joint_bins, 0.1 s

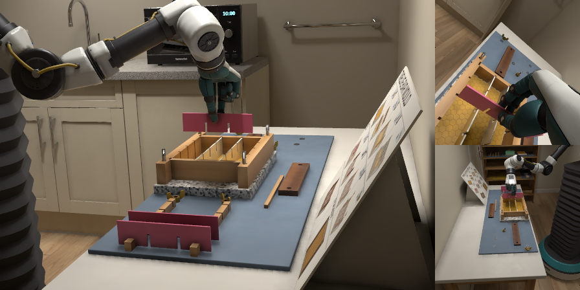R joints 33 12 82 46 -92 -53, 561 -206 150, 4 6 -100, 50 86 8, 0, tips 15 40 124, 24 53 125, 7 53 125, -10 43 56, -22 42 51. Torso joints 454. Base. Camera 273 -1380 387, 23 94 -24, 97 -25 -4

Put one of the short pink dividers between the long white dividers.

128 127 122 129 133 124 0 128 128 128 128 128 128 128 128 128 128 128 128 128 128 128 128 128 128 128
